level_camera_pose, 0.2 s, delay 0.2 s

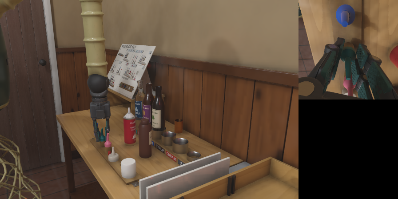R -207 421 970, 0 100 0, 98 0 18, 25. Camera 481, 0 26 96, 100 1 0
R448605493500600500598500518025

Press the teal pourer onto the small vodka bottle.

R449595493500600500598500518000
